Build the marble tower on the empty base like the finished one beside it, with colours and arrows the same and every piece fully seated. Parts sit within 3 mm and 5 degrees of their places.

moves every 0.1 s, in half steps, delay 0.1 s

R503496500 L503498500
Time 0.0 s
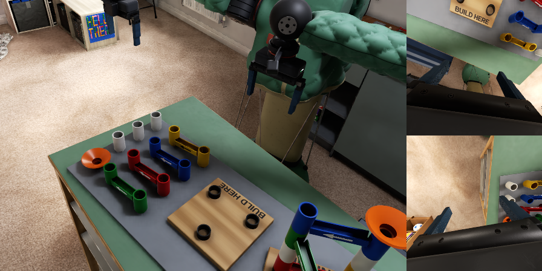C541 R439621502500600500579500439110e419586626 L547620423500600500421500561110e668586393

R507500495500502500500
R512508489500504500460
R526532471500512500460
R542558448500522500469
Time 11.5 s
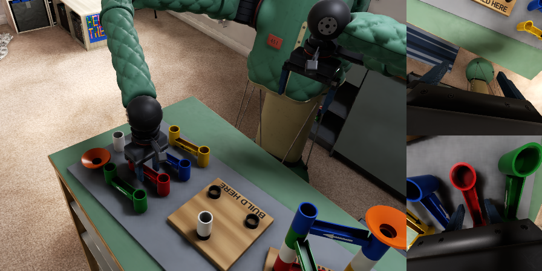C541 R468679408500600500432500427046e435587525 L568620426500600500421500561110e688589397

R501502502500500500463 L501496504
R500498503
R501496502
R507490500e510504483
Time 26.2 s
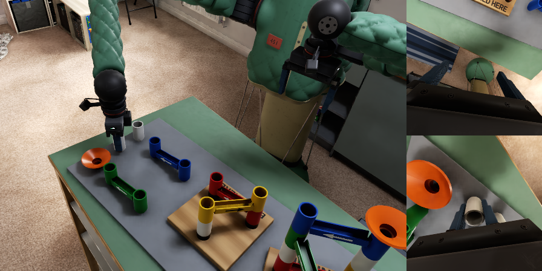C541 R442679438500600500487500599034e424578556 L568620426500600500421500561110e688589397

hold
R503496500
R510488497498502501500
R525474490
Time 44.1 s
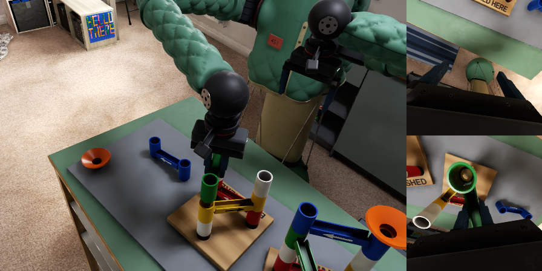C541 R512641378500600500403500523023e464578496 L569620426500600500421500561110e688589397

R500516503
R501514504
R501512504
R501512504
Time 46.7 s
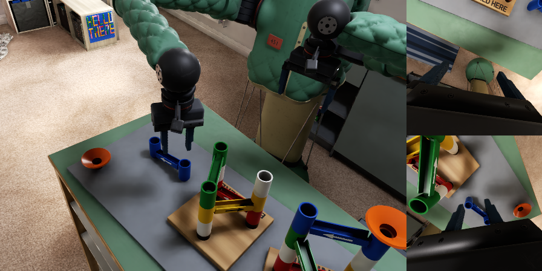C541 R486644400500600500408499461046e441582519 L568620426500600500421500561110e688589397

R473598613502440499500e433560575
R486588604502446499500e447558563
R496560574500462500500e467540540
R500534542500480500500
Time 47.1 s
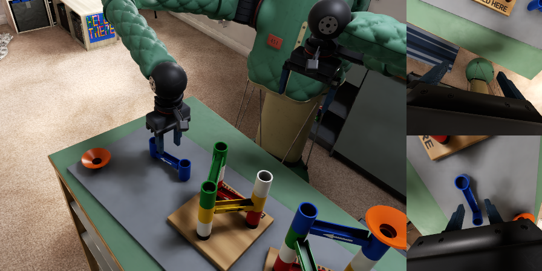C541 R482662420500600499429499430046e429591535 L568620426500600500421500561110e688589397

R502512516502492499500
hold
R500496503500500500500
hold
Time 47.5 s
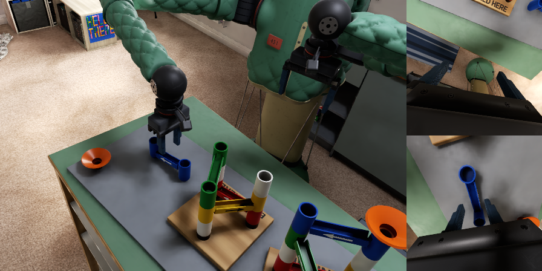C541 R482664422500600500432500427046e428592536 L568620426500600500421500561110e688589397

R500500503
R500522503
R500546503
R500562503
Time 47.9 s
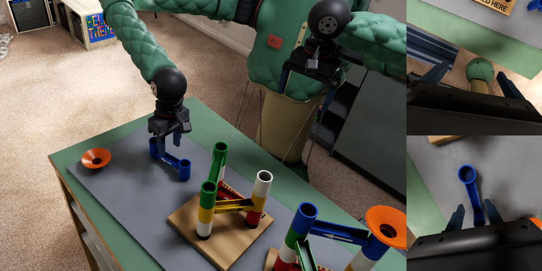C541 R482669422500600500431500427046e428594536 L568620426500600500421500561110e688589397

R500562503
R500548503
R500528503500500500460
R500512503500500500460
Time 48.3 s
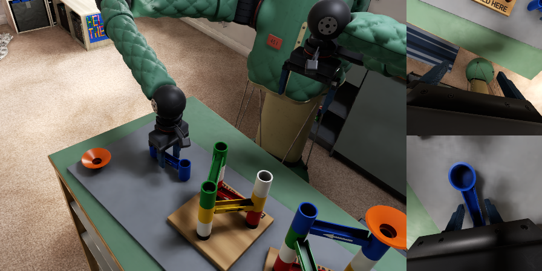C541 R482680422500600500432500427046e427600534 L568620426500600500421500561110e688589397

R501502502500500500460
R501496502498500501473
hold
R500486503
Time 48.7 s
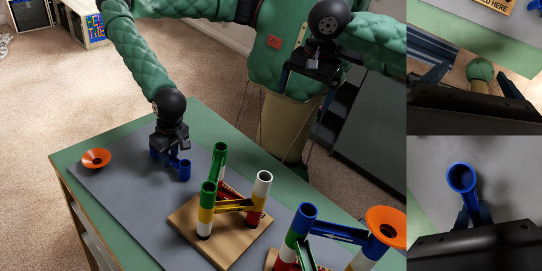C541 R482680422500600500432499427023e428600534 L568620426500600500421500561110e688589397

R502472503e504492495
R519442506e509474491
R544412510e513460488
R580390512e524450475
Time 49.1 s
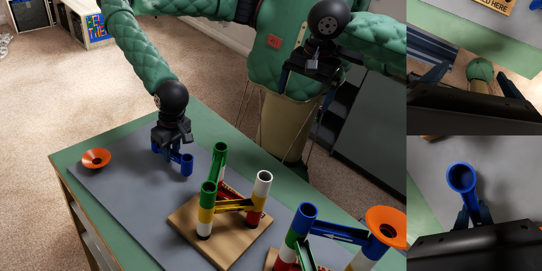C541 R488667423499600499431499427023e429594534 L568620426500600500421500561110e688589397

R609384508e537444459
R623386493e550442442
R623386476e562444429
R612386447e576450414
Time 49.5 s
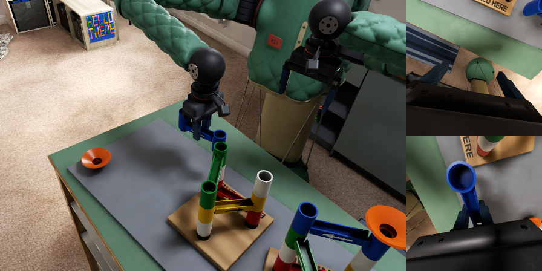C541 R511646421499600500432499427023e438580524 L569620426500600500421500561110e688589397

R595388423e587456408
R572396397e593466404
R546418389e591484408
R522450386e586502414
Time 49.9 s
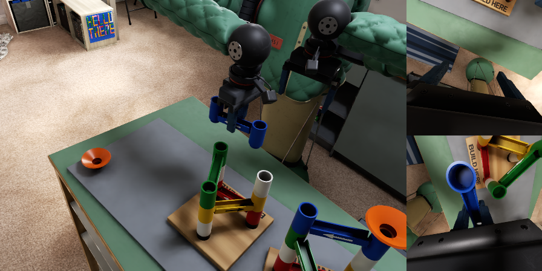C541 R526625401500600500432500427023e456571507 L568620426500600500421500561110e688589397

R508482394e576518424
R500506424
R495516459
R492512486
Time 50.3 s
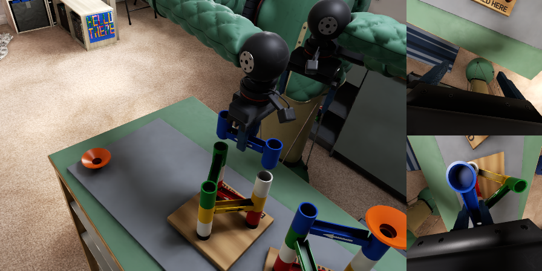C541 R528625383500600500432500427023e467573496 L568620426500600500421500561110e687589397

R496504498
hold
hold
R500506503
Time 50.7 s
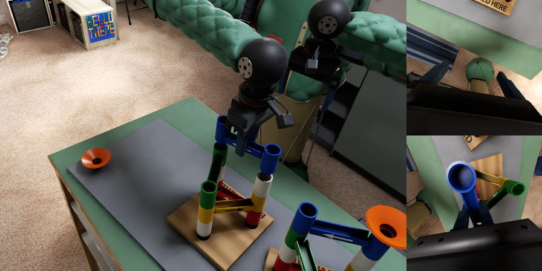C541 R528626383500600500432499427023e468574495 L569620426500600500421500561110e688589397

R498516504
R498518504
R498516504
R500512503
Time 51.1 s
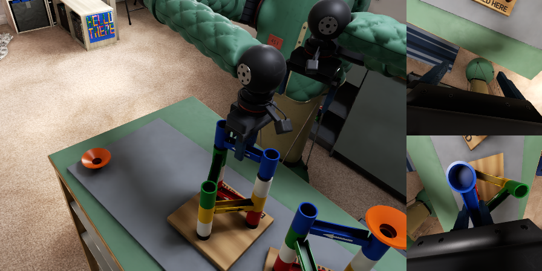C541 R527630383500600500432500427023e467575495 L568620426500600500421500561110e688589397

R501512504
R502510503
R500508503
R500504503
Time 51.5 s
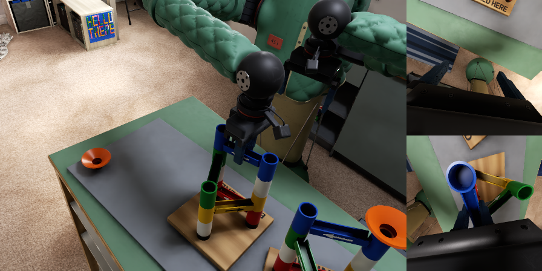C541 R527632383500600500432500427023e466577495 L569620426500600500421500561110e688589397

hold
hold
R500504503500500500523
hold
R500502503
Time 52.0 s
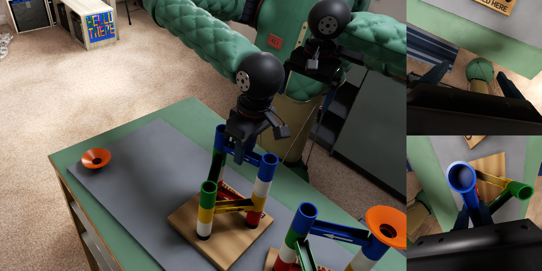C541 R527633383500600500432500427046e466577495 L568620426500600500421500561110e688589397

hold
R501488504
R501478504
R500460503
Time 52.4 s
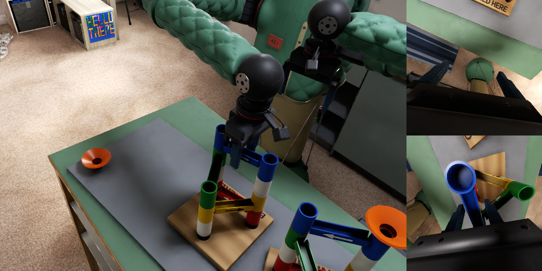C541 R527632383500600500431500427046e467577495 L568620426500600500421500561110e688589397

R498440504
R486440515500500500540
R466456532500498500540
R438480551500498500540
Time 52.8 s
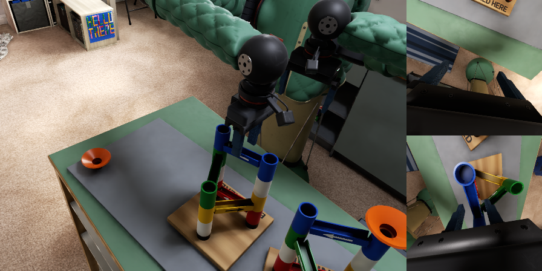C541 R525622386499600500432500427072e465572498 L569620426500600500421500561110e688589397

R410490567500498500538e434504559
R393496574499496498500e425508571
R384496575e426512575
R385498570502496499500
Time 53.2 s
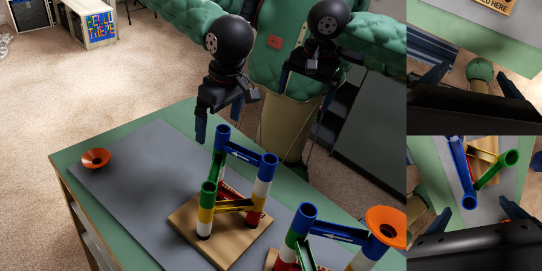C541 R507621398500600499434499425110e449572515 L568620426500600500421500561110e688589397

R382500562
R379516554501496502500
R374540551
R372568545500496500500e450550553
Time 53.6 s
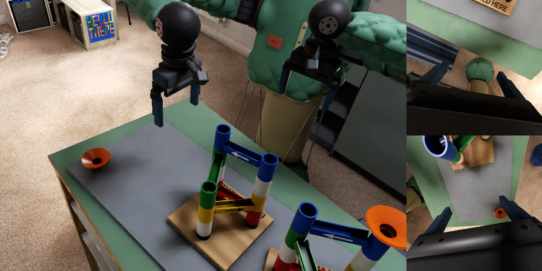C541 R482623410500600500435499424110e436577531 L569620426500600500421500561110e688589397

R367592538e453560548
R369602530500496500500e461566538
R369608523500496500500e467572529
R374602516e476566517
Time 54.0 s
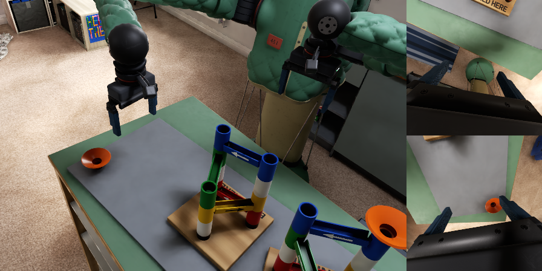C541 R454643417500600500437500422110e426589542 L568620426500600500421500561110e688589397

R381598512500498500500
R403578508
R437550505498498501500
R471520501
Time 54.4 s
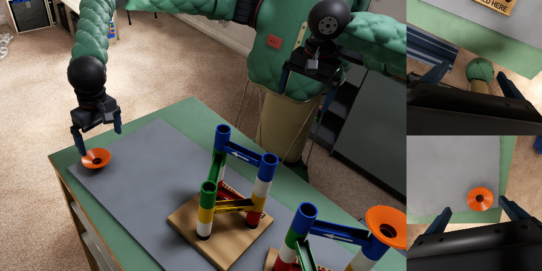C541 R431662419501600500439501421110e422598546 L568620426500600500421500561110e689589398

R491504501
hold
hold
hold
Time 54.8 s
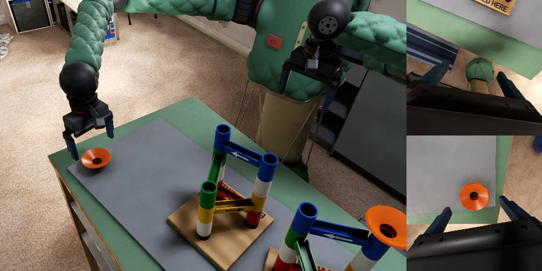C541 R429664419500600500439500421110e422599546 L569620426500600500421500561110e689589397

hold
hold
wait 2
R501520502
R501546502
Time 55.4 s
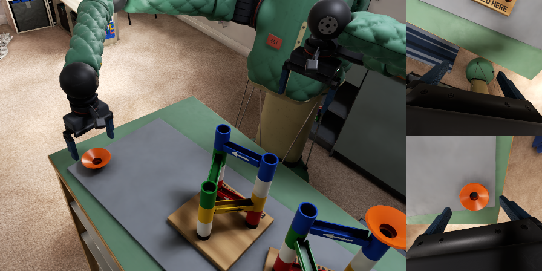C541 R429665419500600500439500421110e422600546 L568620426500600500421500561110e688589397

R501564504
R500560503
R500546503
R500528503500500500466
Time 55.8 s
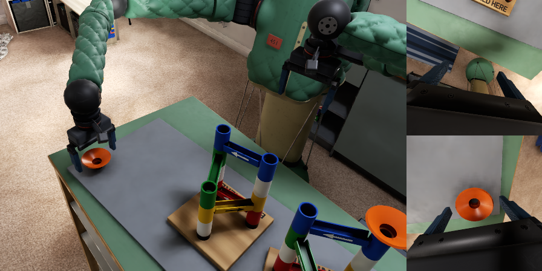C541 R429678419500600500439500421110e422606545 L568620426500600500421500561110e688589397

R501510504
hold
hold
hold
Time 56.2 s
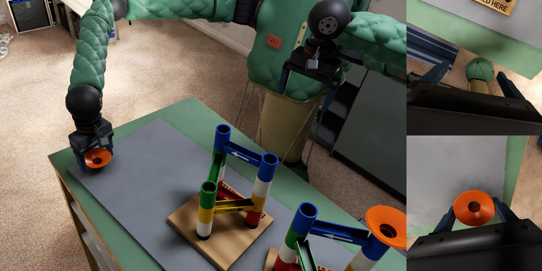C541 R429680419500600500439500421082e422607545 L568620426500600500421500561110e689589397

hold
R503496500
R512488496500500500490
R527472490e513488471
R563440477
R596408463
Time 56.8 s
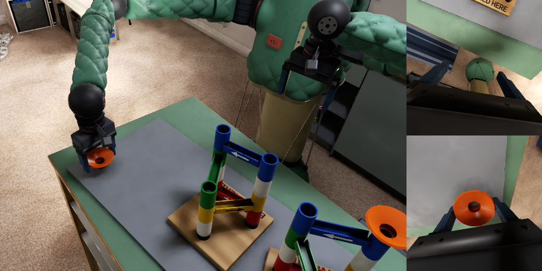C541 R436674416500600500439500421081e423603542 L568620426500600500421500561110e689589398

R620388451
R628384448
R628382448e557446418
R626382449e562444419
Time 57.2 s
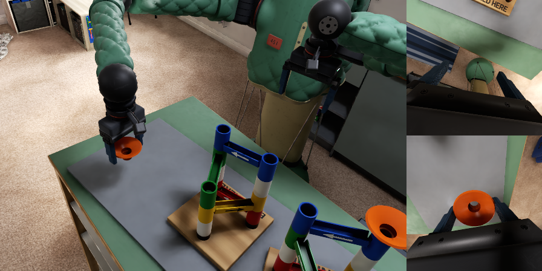C541 R461651405500600500439500421081e432591529 L569620426500600500421500561110e688589397

R630378449e572442414
R624386450
R626382449
R626386449
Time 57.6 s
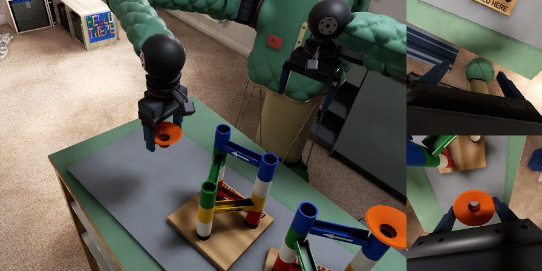C541 R488627394500600500439500421081e447578514 L568620426500600500421500561110e688589397

R629396450
R627416451
R630444449
R626474449e603492421
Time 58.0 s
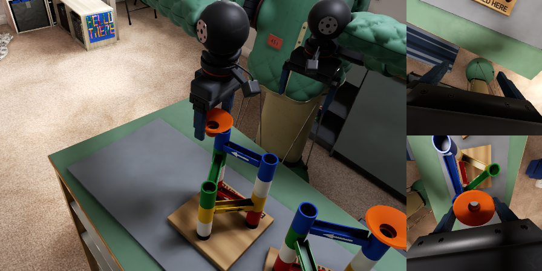C541 R515609382500600500439500421081e466569499 L569620426500600500421500561110e688589397

R620494451
R609500456
R579508470
R546514485
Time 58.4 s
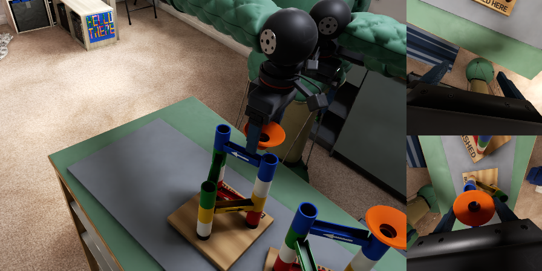C541 R538610373500600501439500421081e483569487 L569620426500600500421500561110e687589397

R516512498
hold
hold
hold
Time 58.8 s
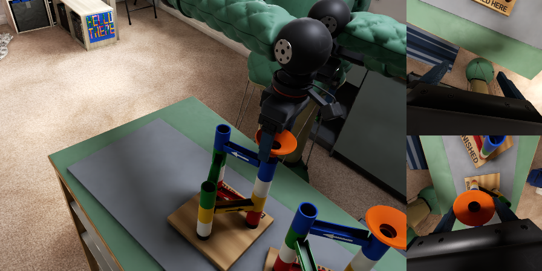C541 R540612372500600500439500421081e484570486 L568620426500600500421500561110e687589397

hold
hold
hold
hold
hold
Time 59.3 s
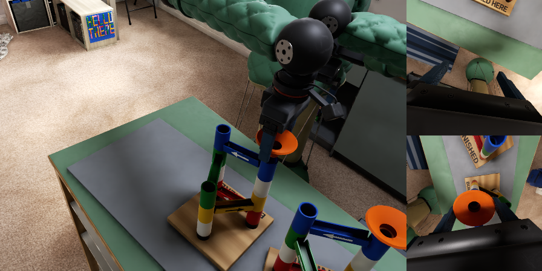C541 R540612372500600500439500421081e484570486 L569620426500600500421500561110e688589397

hold
hold
R498506504
R498514504
R498518504
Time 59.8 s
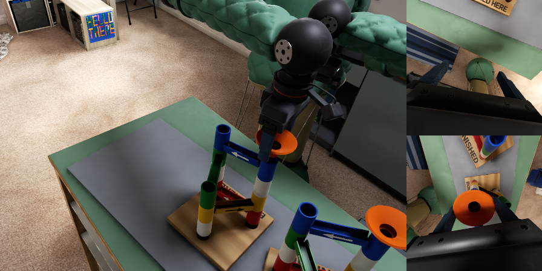C541 R540613372500600500439500421081e483571486 L569620426500600500421500561110e688589397

R500514503
R500512503
R500512503
R499510506
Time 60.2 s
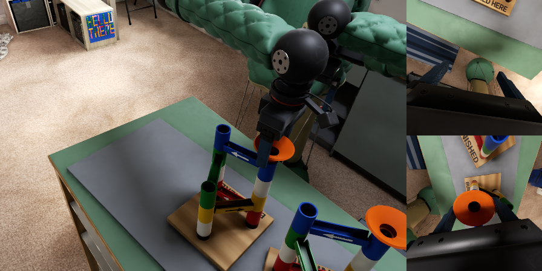C541 R540617372500600500439500421081e483572486 L568620426500600500421500561110e688589397

R499510506
hold
hold
hold
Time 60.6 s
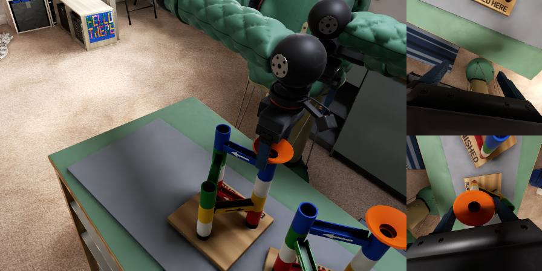C541 R540618372500600500439500421081e482573486 L569620426500600500421500561110e688589397

R500504503500500500529
hold
hold
hold
hold
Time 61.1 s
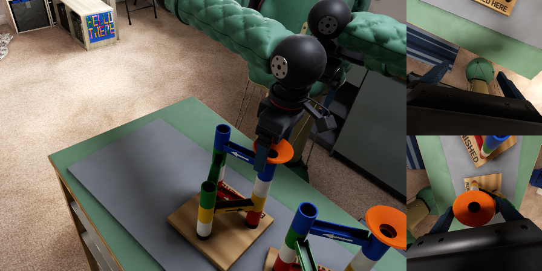C541 R540619372500600500439500421110e482573486 L568620426500600500421500561110e687589397

hold
R501492504
R501488504
R500480503
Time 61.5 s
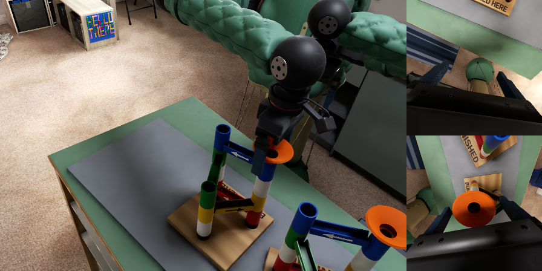C541 R540619372500600500439500421110e482573486 L568620426500600500421500561110e688589397

R500456503
R500430503
R501410504
R501404504
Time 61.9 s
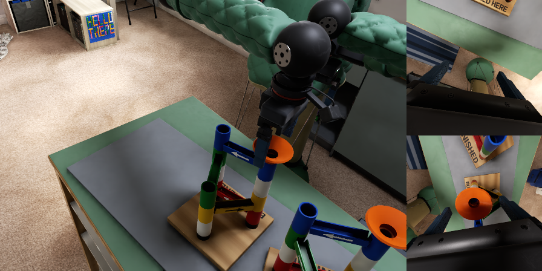C541 R539608372500600500439500421110e485567486 L568620426500600500421500561110e688589397

R501410504
R500418503
R498444504
R498468504
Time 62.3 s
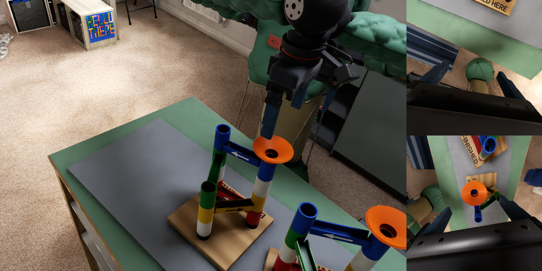C541 R540591372500600500439500421110e490561487 L569620426500600500421500561110e687589397

R498488504
hold
hold
hold
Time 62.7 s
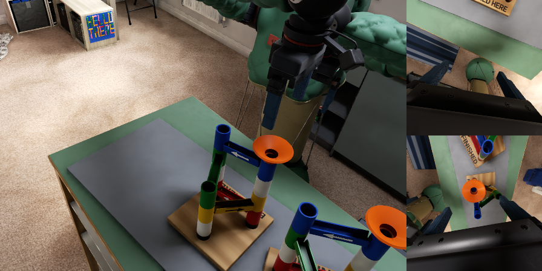C541 R539589372500600500439500421110e491560487 L568620426500600500421500561110e687589397

hold
hold
hold
hold
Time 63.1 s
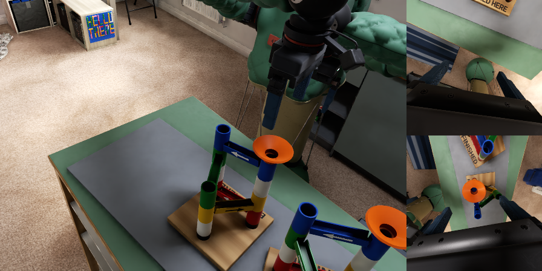C541 R539589372500600500439500421110e491560487 L568620426500600500421500561110e687589397

hold
hold
hold
hold
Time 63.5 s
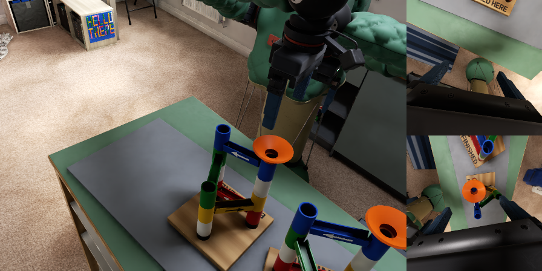C541 R539589372500600500439500421110e491560487 L568620426500600500421500561110e687589397

done
